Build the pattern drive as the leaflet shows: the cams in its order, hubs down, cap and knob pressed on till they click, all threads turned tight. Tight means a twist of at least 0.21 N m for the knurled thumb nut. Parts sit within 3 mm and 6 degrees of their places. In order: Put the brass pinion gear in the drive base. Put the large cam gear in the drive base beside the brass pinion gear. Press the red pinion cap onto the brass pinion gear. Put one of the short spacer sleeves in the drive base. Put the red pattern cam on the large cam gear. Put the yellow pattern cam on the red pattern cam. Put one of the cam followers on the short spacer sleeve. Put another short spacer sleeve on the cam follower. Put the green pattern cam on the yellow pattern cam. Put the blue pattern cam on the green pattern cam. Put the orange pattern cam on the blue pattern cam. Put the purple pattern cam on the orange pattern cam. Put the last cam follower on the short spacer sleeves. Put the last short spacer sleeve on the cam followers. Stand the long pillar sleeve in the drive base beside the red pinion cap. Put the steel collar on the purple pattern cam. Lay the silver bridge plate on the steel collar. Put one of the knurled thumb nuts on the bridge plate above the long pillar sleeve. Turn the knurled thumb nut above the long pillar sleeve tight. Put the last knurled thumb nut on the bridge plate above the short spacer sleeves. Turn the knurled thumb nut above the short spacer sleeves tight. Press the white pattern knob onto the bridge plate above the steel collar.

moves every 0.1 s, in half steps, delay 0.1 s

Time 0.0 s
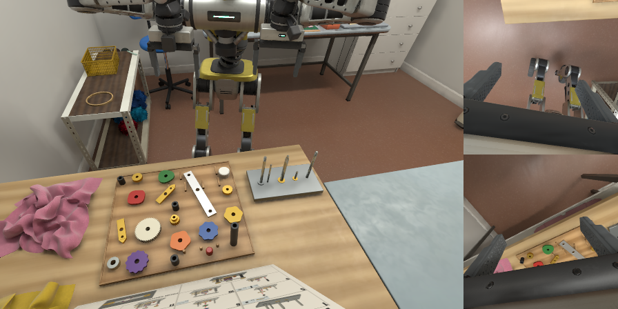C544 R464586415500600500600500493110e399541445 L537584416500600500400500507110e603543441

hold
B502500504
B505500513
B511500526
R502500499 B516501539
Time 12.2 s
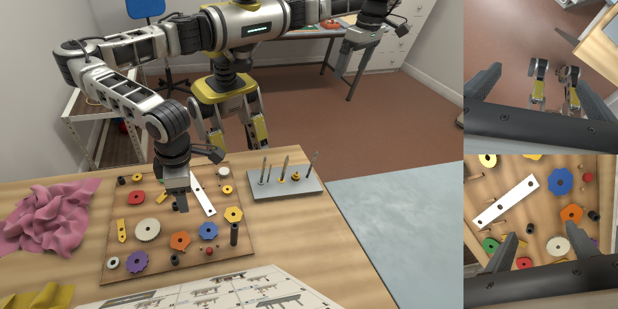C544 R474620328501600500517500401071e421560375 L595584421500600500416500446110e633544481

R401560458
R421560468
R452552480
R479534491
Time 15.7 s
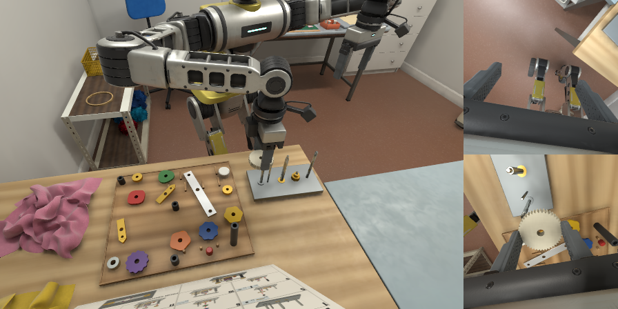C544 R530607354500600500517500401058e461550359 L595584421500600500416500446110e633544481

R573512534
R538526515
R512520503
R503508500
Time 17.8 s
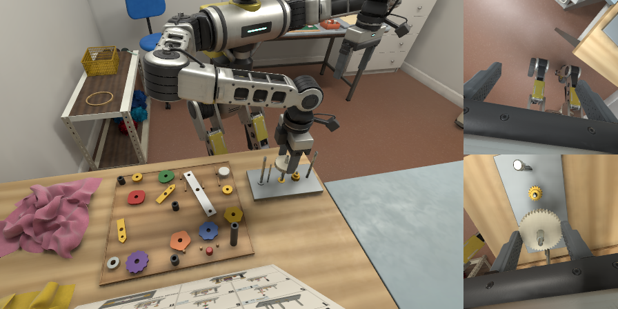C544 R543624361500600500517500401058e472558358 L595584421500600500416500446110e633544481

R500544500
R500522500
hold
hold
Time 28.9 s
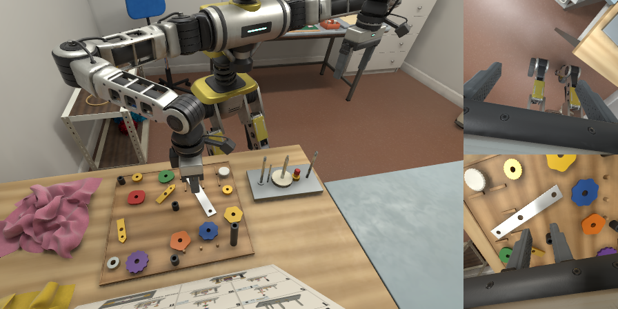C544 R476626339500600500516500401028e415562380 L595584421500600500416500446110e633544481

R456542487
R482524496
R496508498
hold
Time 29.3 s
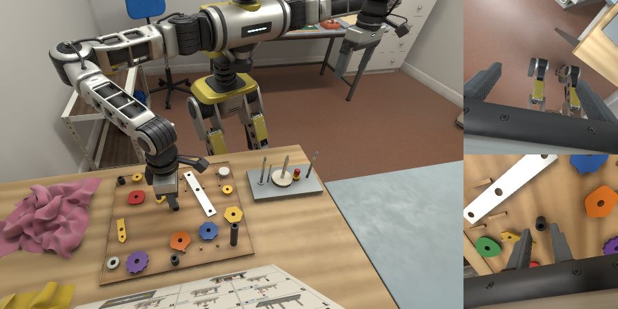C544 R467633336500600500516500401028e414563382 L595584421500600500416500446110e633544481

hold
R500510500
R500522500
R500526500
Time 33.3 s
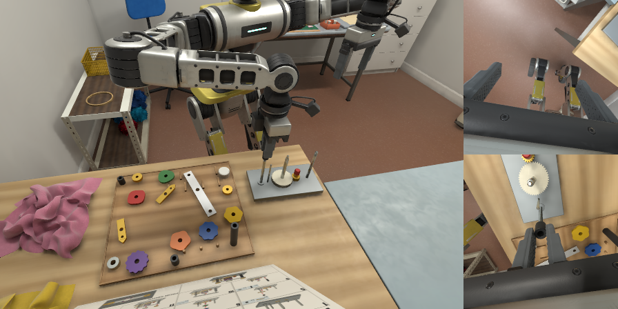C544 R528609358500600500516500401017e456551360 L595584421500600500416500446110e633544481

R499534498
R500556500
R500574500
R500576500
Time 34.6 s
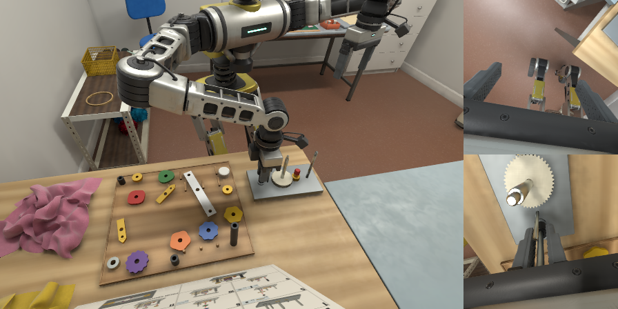C544 R528634358500600500517500401017e458561359 L595584421500600500416500446110e633544481

hold
hold
R497498500
R486488498
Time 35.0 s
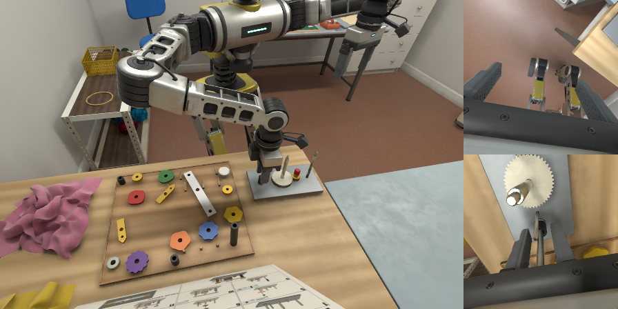C544 R527634358500600500517500401030e458561359 L595584421500600500416500446110e633544481

R467478494
R430480488
R398486484500500500505
R380492480
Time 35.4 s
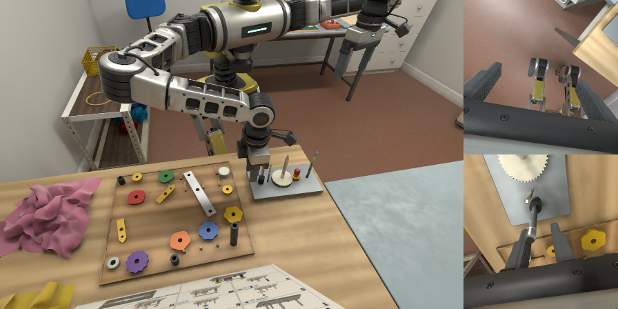C544 R513630356500600500516500401035e443560363 L595584421500600500416500446110e633544481

R374496479500500500516
R373498480
R371500481501500502509
R373504480
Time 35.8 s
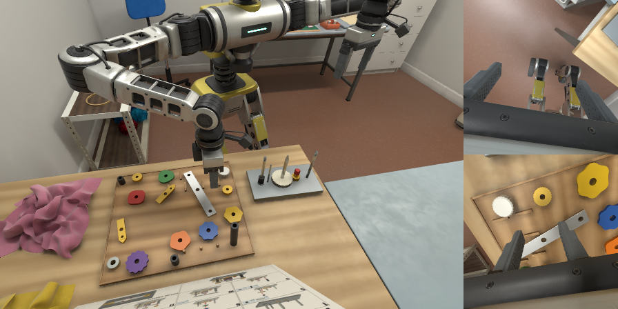C544 R489629352501600500516499401060e424561373 L595584421500600500416500446110e633544481

R372506478
R372508478
R373512480
R378516481
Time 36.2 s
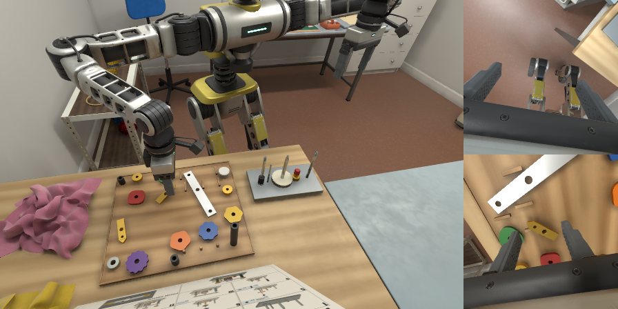C544 R457631347500600500516500401060e404564395 L595584421500600500416500446110e633544481

R388518481e473510556
R419522486
R455526493
R483518497
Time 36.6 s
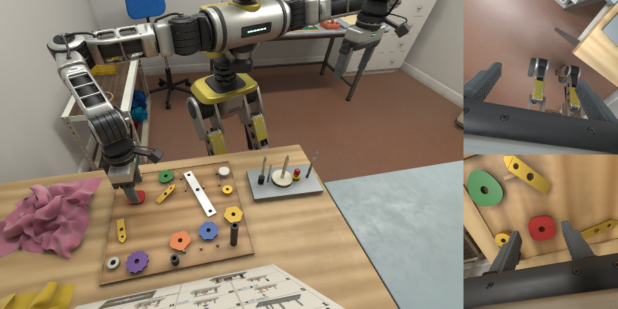C544 R439636344500600500517500401060e400566403 L595584421500600500416500446110e633544481

R494506499
hold
hold
R500512500
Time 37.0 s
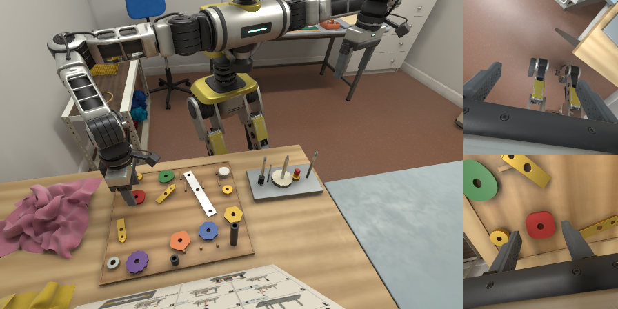C544 R439636344500600500516500401060e400566403 L595584421500600500416500446110e633544481

R501522502
R501526502
R500522500
R500512500
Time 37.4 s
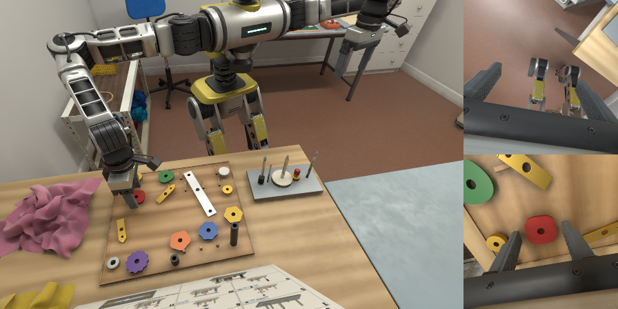C544 R439641344500600500516500401060e401565402 L595584421500600500416500446110e633544481

R500504500500500500460
R502500499500500500460
R500500500500500500460
R500500500500500500490
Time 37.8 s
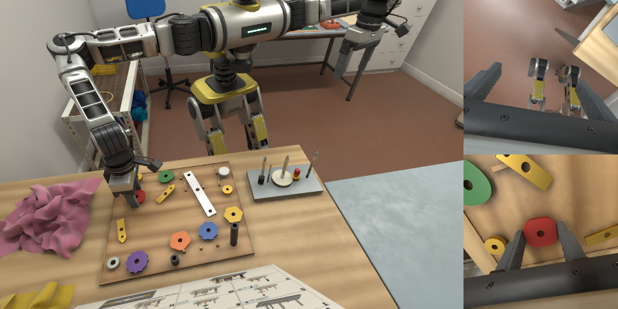C544 R439642344500600500517500401047e401565402 L595584421500600500416500446110e633544481

R502496499500500500490
R513480501500500500490
R528462505
R563448512
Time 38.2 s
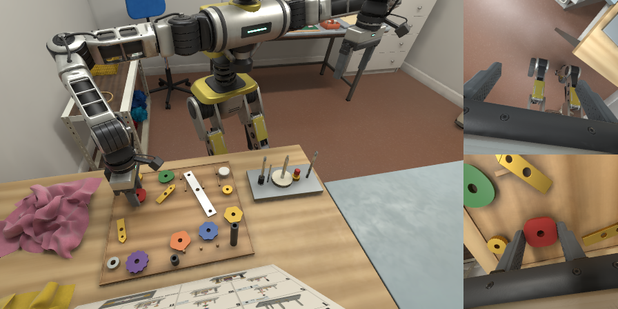C544 R441639344500600500516500401047e401565401 L595584421500600500416500446110e633544481

R598440516
R619442518
R624448519
R627452520
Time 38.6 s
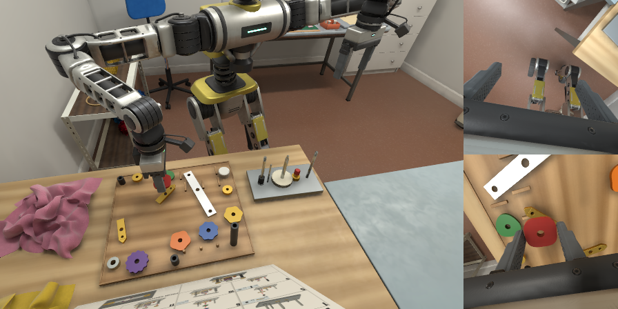C544 R466625348499600500516500401047e407564390 L595584421500600500416500446110e633544481

R630454520e570474418 Le500498500
R633456521
R633456521
R631464522
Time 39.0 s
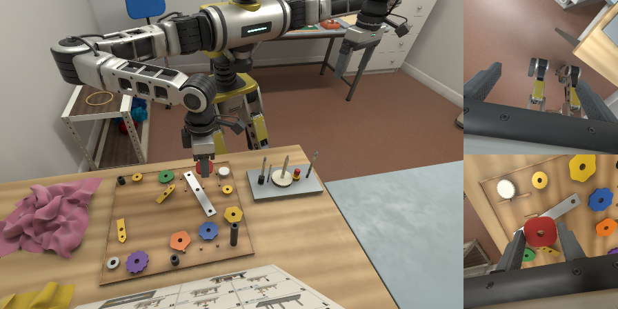C544 R494615353499600500517500401047e425557372 L595584421500600500416500446110e633544481

R633464521
R634468522e622470450
R634472522e624468463
R633480521
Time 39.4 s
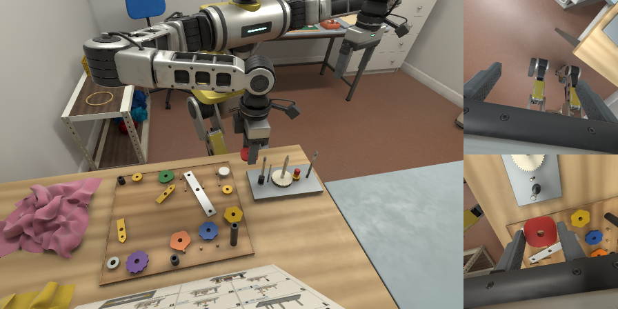C544 R524608358499600500516501401047e452551361 L595584421500600500416500446110e633543481

R622490519
R585512513
R546528506
R516522501
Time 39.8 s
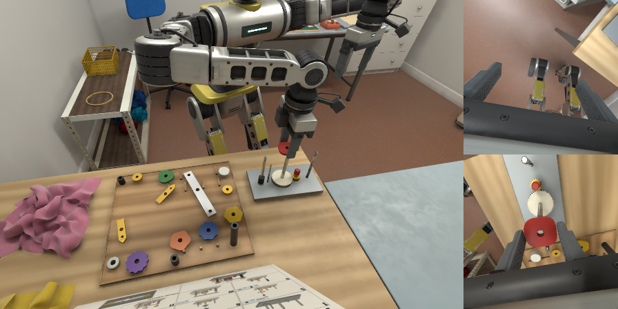C544 R542609361499600500516501401047e469550359 L595584421500600500416500446110e633544481

hold
hold
R500500500
hold
R500504500
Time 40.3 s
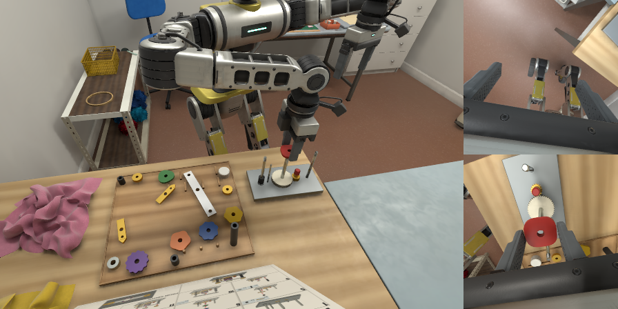C544 R543611361500600500516500401047e471551359 L595584421500600500416500446110e633544481

R500508500
R502514499
R502520499
R500520500
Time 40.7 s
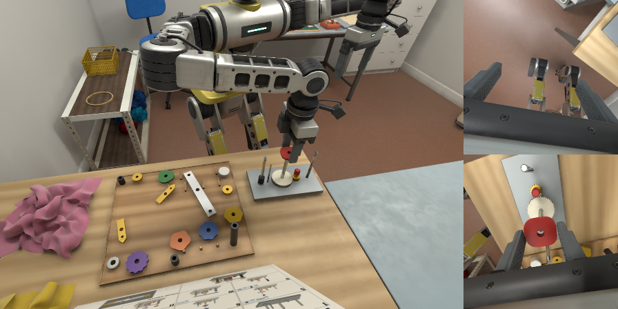C544 R544614361500600500516500401047e472553359 L595584421500600500416500446110e633544481

R498516501
R500510500
hold
hold
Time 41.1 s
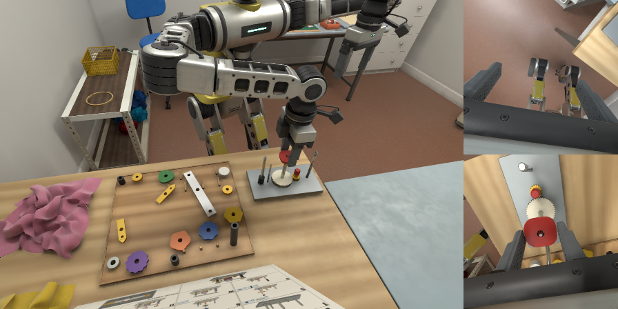C544 R543616361500600500516500401047e472554358 L595584421500600500416500446110e633544481

hold
R500520500
R500542500
R502564499
R502574499
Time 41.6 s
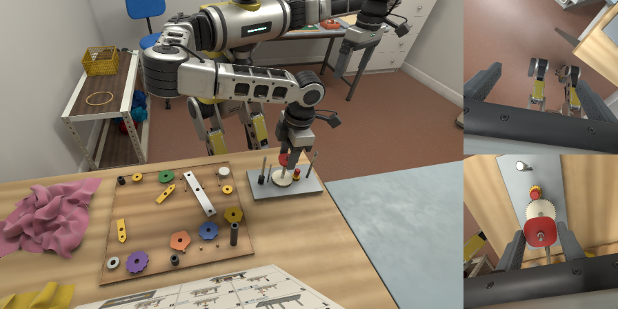C544 R543620361500600500516500401047e472556358 L595584421500600500416500446110e633544481

R502564499
R500544500
R500522500
hold
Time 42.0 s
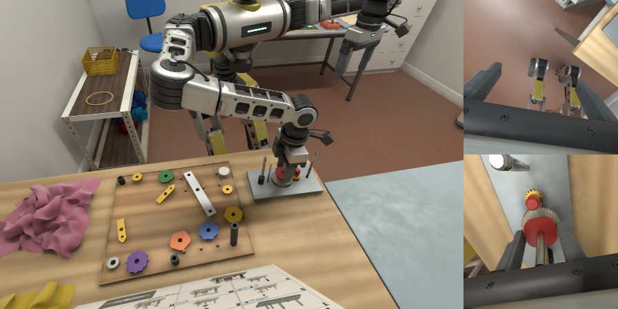C544 R543634361500600500517500401047e473563358 L595584421500600500416500446110e633544481

hold
hold
R500500500500500500515
hold
hold
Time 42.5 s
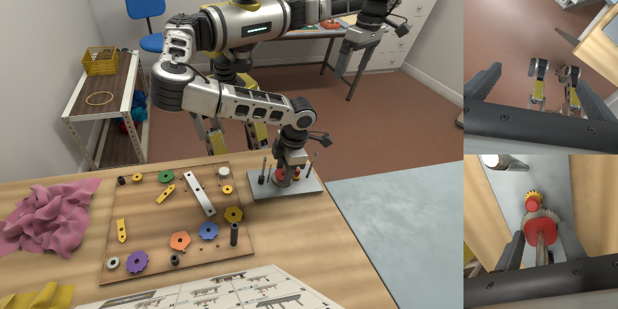C544 R543635361500600500516500401062e473563358 L595584421500600500416500446110e633544481

hold
R500488500e498488501
R499466498e500476500
R494438495
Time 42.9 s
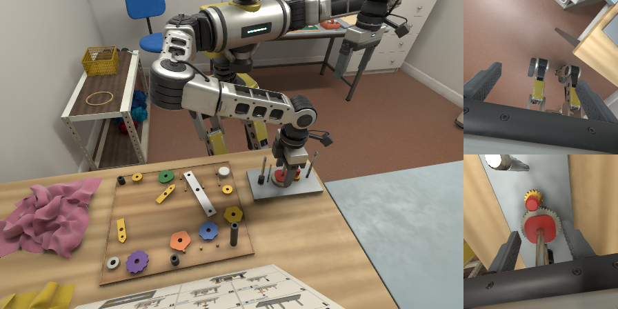C544 R543631361500600500516500401062e473560358 L595584421500600500416500446110e633543481

R484408487
R463402472
R440410450
R419444435500500500497
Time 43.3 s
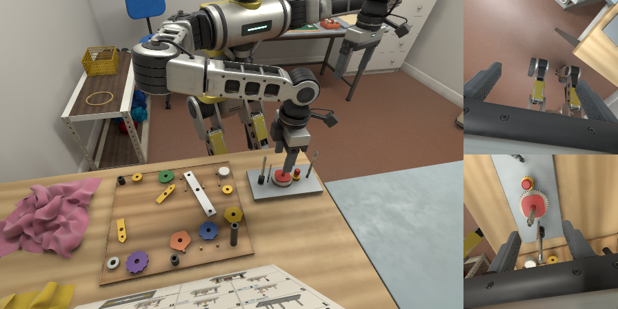C544 R538614356500600500517500401062e467553358 L595584421500600500416500446110e633543481

R407488424
R404530424
R410560429
R428582441
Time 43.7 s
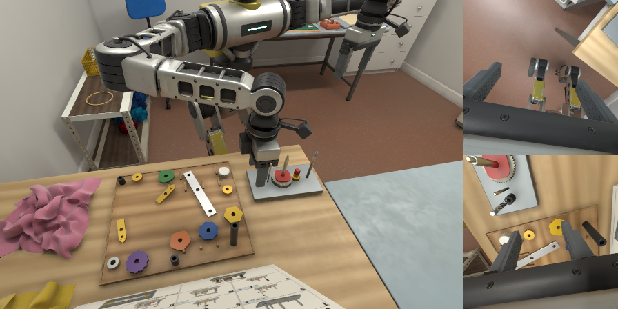C544 R518613340501600500517500401059e450554361 L595584421500600500416500446110e633543481

R445598453
R462592471e490526503 Le498500501
R481570487
R497540495
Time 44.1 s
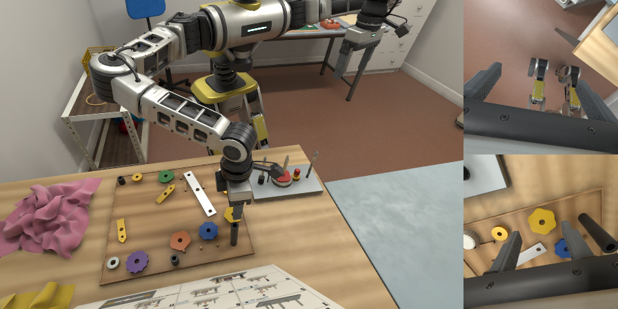C544 R507633331500600500517500401059e444561362 L595584421500600500416500445110e633543481

R502518499
hold
hold
hold
R500510500
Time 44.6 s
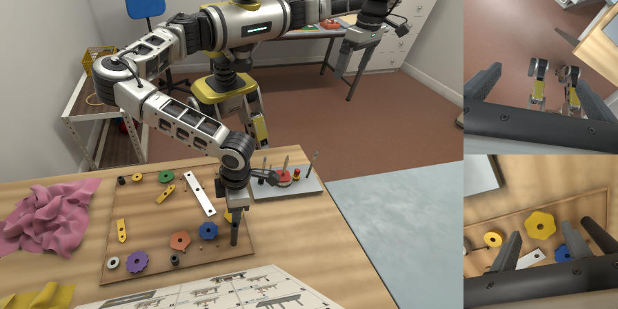C544 R507637331500600500517500401059e444563362 L595584421500600500416500446110e633543481

R500522500
R501526502
R500522503
R498512501
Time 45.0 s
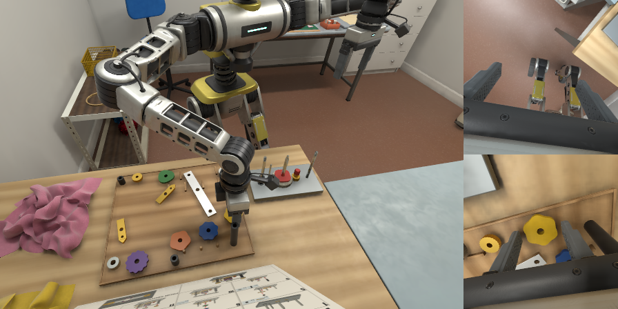C544 R507641331500600500517500401059e445565362 L595584421500600500416500446110e633543481

R499504498500500500460
R500500500500500500460
R500500500500500500460
R500500500500500500490
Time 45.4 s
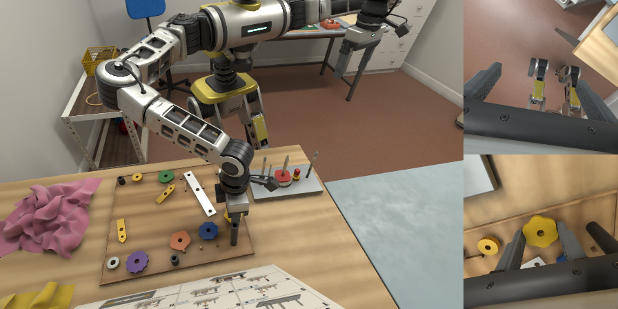C544 R507642331500600500517500401048e445565362 L595584421500600500416500446110e633543481

R500496500500500500490
R501478502500500500490
R505452504
R516420513
R533396526
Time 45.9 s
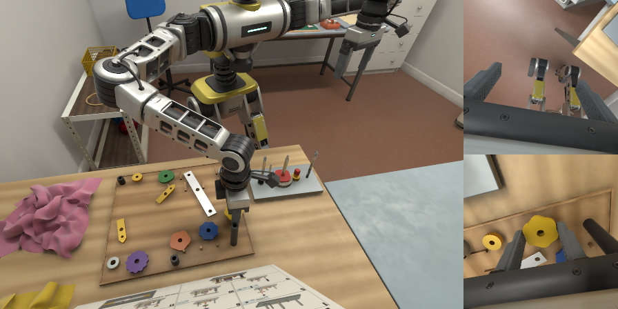C544 R507635332500600500517500401048e444561362 L595584421500600500416500446110e633543481

R553394543
R573408558e545456490
R587428571
R595446578
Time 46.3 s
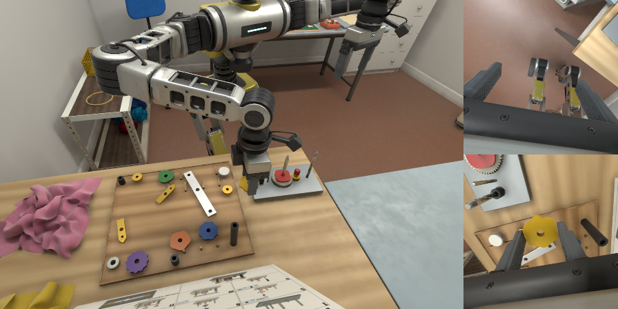C544 R521613342500600499517499401048e453553360 L595584421500600500416500446110e633543481

R597466578
R592486574
R564512552
R534528527
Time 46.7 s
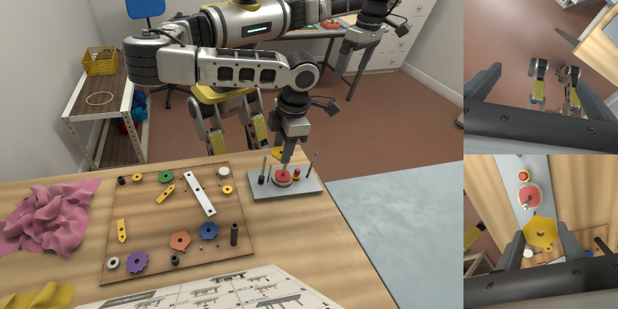C544 R541607359500600500517500401048e470550359 L595584421500600500416500446110e633543481

R513522511
hold
hold
hold
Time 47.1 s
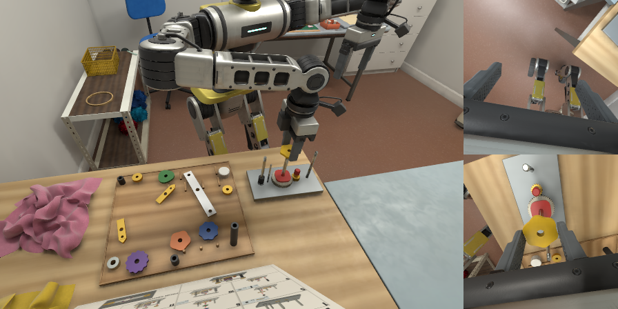C544 R543611361500600500517500401048e471551359 L595584421500600500416500446110e633543481

R500504497
R500508497
R499514498
R500520500
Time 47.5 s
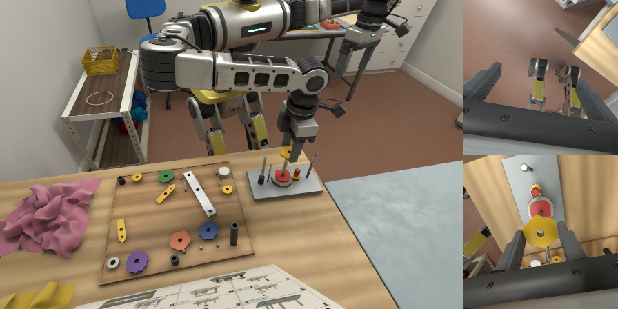C544 R543612361500600500517500401048e471552359 L595584421500600500416500446110e633543481

R500520500
R500516500
R500510500
hold
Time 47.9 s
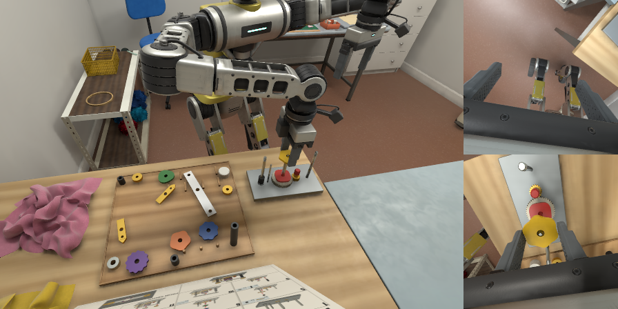C544 R543616361500600500517500401048e471554358 L595584421500600500416500446110e633543481

hold
hold
R500518500
R500538500e504508499
R500560500e509520499
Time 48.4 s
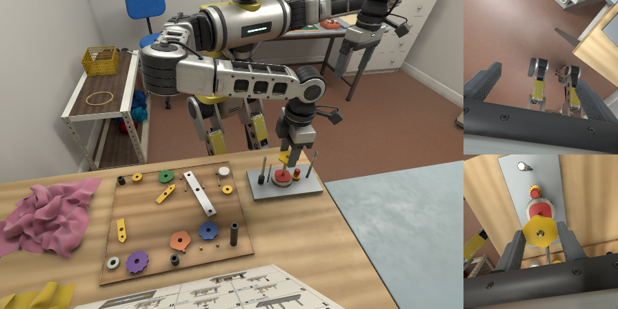C544 R543618361500600500517500401048e472555358 L595584421500600500416500446110e633543481

R500570500
R500560500
R500540500
R500520500
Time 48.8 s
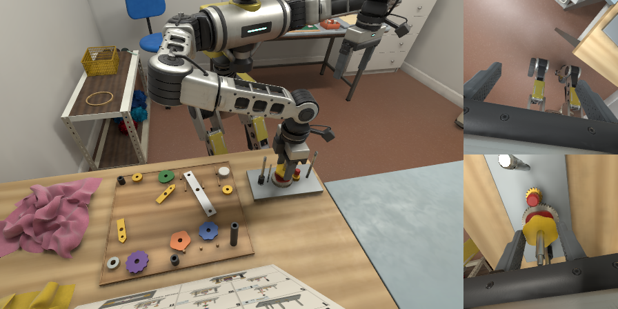C544 R543631361500600500517500401048e473560358 L595584421500600500416500446110e633543481

hold
hold
R500500500500500500514
hold
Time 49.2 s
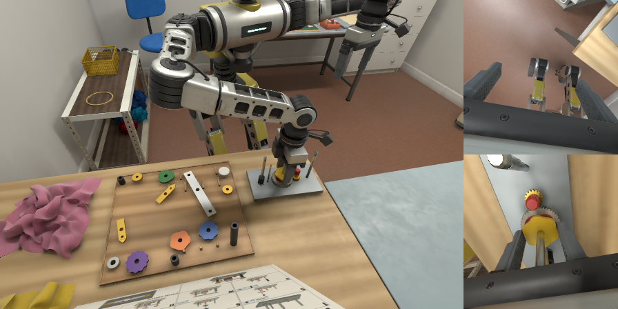C544 R543633361500600500517500401050e473561358 L595584421500600500416500446110e633543481

hold
hold
R500496500
R500478500
R489462498
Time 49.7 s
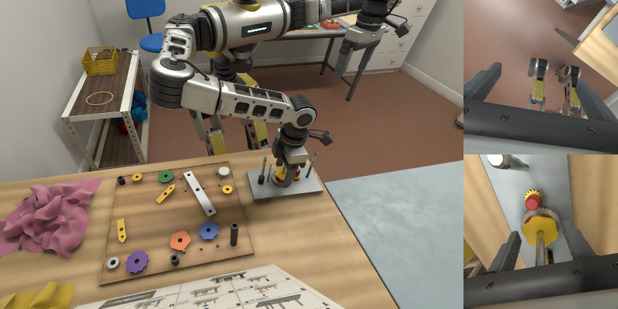C544 R543633361500600500517500401062e473561358 L595584421500600500416500446110e633543481

R449464490500496500500
R407476483502490499497
R382490479505480497500
R374498479508468494483
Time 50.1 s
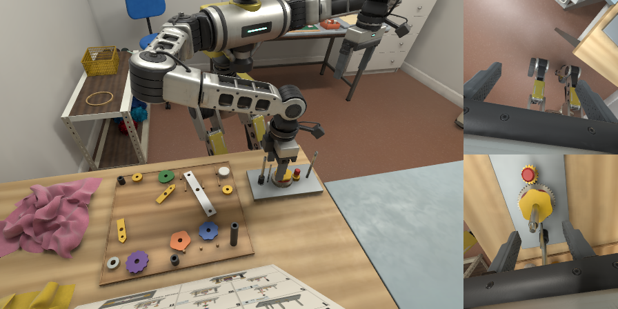C544 R533626359501600500520500402059e461558358 L595584421500600500416500446110e633543481

R373504480510458493500
R371508481509450491486
R373510480507448490500
R374510479506448488500
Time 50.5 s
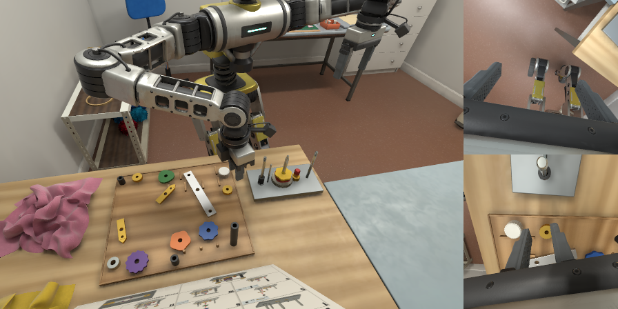C544 R505627354506600507548503412028e432561367 L595584421500600500416500446110e633543481

R373514480506454488500
R373518480505462489500
R379520478503474493500
R390522480500484497500
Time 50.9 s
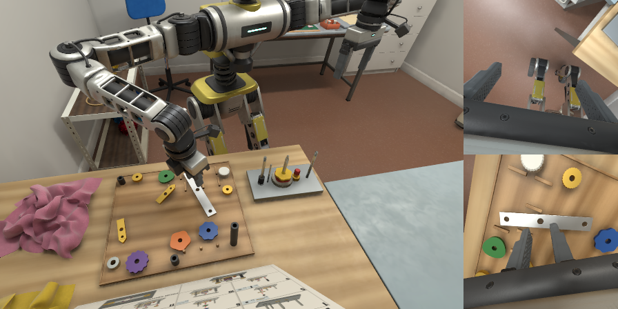C544 R474630349512598514576500435028e410563387 L595584421500600500416500446110e633543481

R421528485500492500500
R454530491
R482518496
R494506499
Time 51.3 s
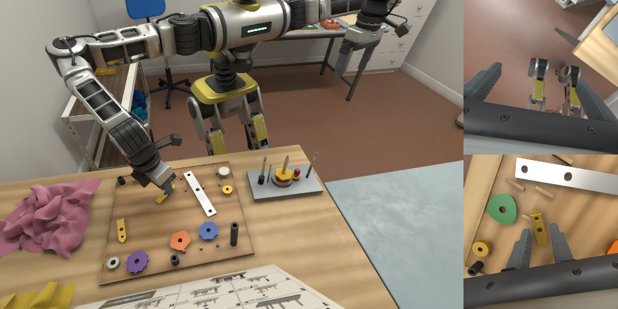C544 R459636346512598515579500439028e407564391 L595584421500600500416500446110e633543481

hold
hold
R499512498489504491500
R498522497478508483500e476506542
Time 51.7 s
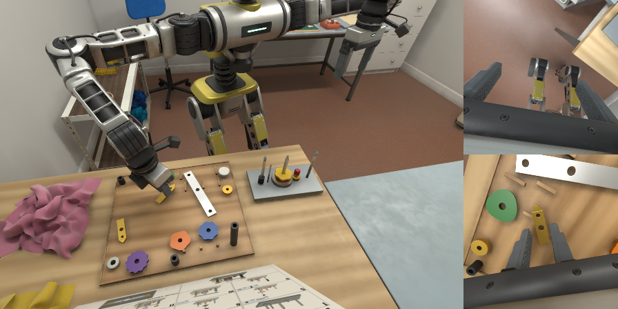C544 R459637346515598512579496438028e406564393 L595584421500600500416500446110e633543481

R496518498484506487500
R500508497
R503508500
R504514502
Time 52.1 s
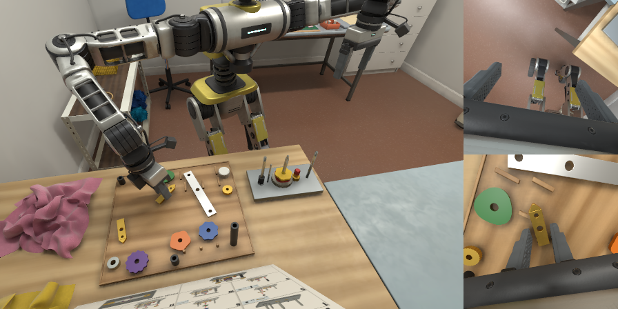C544 R458640346520598504577487437028e403564397 L595584421500600500416500445110e633544481

hold
R500504500500500500472
hold
hold
